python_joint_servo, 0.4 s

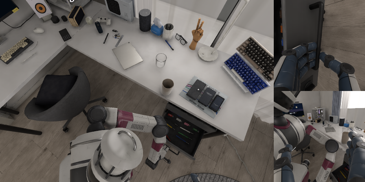R joints 166 68 58 121 11 -58 -1, 496 -110 647, -28 96 -7, 96 29 1, 126, tips 0 -75 145, 23 74 147, 0 74 147, -23 74 147. L joints 108 -12 36 87 43 79 -7, 567 32 36, 59 29 -75, -54 -55 -64, 3, tips 0 8 142, 23 -14 146, 0 -13 146, -23 -11 145. Torso joints 17. Camera 410 40 1250, 2 41 -91, 98 -20 -7
right.servo_j([2.902, 1.189, 1.008, 2.110, 0.194, -1.013, -0.020])
right.gripper.move(0.126)
right.move_thumb(0.000, -0.075, 0.145)
right.move_index(0.023, 0.074, 0.147)
right.move_middle(0.000, 0.074, 0.147)
right.move_ring(-0.023, 0.074, 0.147)
left.servo_j([1.879, -0.211, 0.621, 1.520, 0.752, 1.380, -0.130])
left.gripper.move(0.003)
left.move_thumb(0.000, 0.008, 0.142)
left.move_index(0.023, -0.014, 0.146)
left.move_middle(0.000, -0.013, 0.146)
left.move_ring(-0.023, -0.011, 0.145)
torso.move(0.017)

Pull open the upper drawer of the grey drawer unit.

right.servo_j([2.905, 1.190, 1.009, 2.111, 0.194, -1.013, -0.018])
left.servo_j([1.780, -0.231, 0.725, 1.502, 0.711, 1.488, -0.176])
left.gripper.move(0.000)
left.move_thumb(0.000, -0.007, 0.134)
left.move_index(0.023, 0.001, 0.140)
left.move_middle(0.000, 0.000, 0.141)
left.move_ring(-0.023, -0.004, 0.142)
